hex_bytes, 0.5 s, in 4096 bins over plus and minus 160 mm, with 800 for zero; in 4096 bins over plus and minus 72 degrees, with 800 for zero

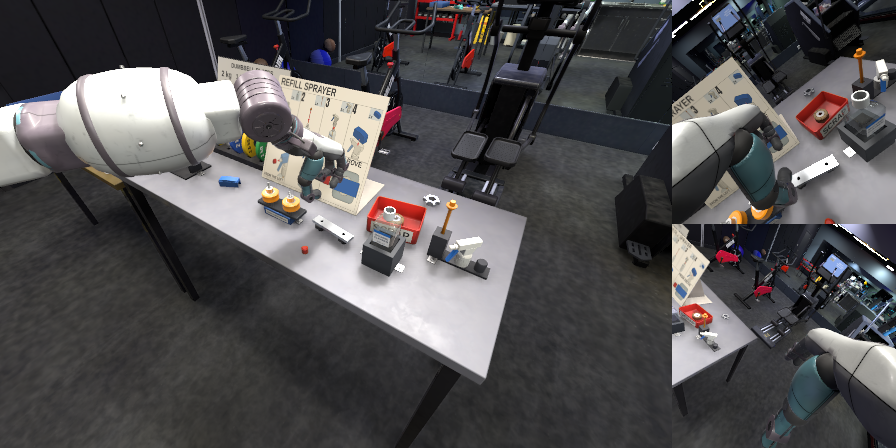R 530 100 122, 0 100 0, 27 0 96, 119, tips 21 -14 152, 30 130 154, 6 130 155. L -27 392 547, 0 100 1, -64 1 -77, 19, tips 24 -31 133, 25 -86 135, 9 -54 93. Base. Head 15 42. Camera 1371, 0 67 74, 100 0 0

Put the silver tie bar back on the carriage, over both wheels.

8008008008008008000008008008008008008008008008008997EEB3C7FD7FB7EAD74800800800800800800800800800800800800800800
